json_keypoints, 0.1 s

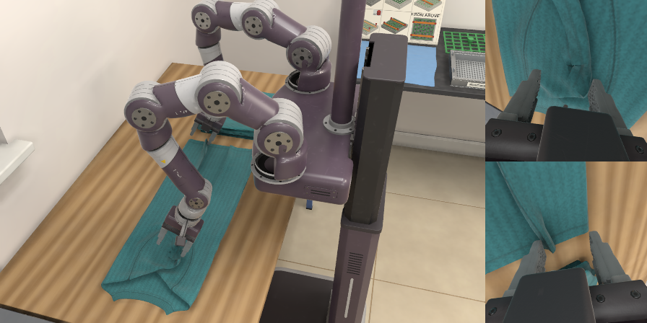R 444 -254 50, 45 -9 -89, 89 2 45, 60. L 347 252 60, 41 8 -91, -91 3 -41, 65. Base. Camera -123 1018 1090, 24 -73 -65, -96 -28 -4
{"right": {"points": [390.4, -243.7, 157.1, 408.9, -254.7, 32.6, 479.9, -253.4, 68.4]}, "left": {"points": [298.1, 241.9, 169.2, 308.3, 253.2, 42.9, 385.6, 251.0, 77.3]}, "base": [0.0, 0.0, 0.000]}

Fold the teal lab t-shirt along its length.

{"right": {"points": [408.9, -245.0, 169.1, 407.4, -252.3, 42.9, 483.1, -251.8, 67.1]}, "left": {"points": [317.6, 244.1, 178.7, 309.0, 251.5, 52.0, 390.6, 250.3, 74.6]}, "base": [-0.2, 0.0, 0.000]}
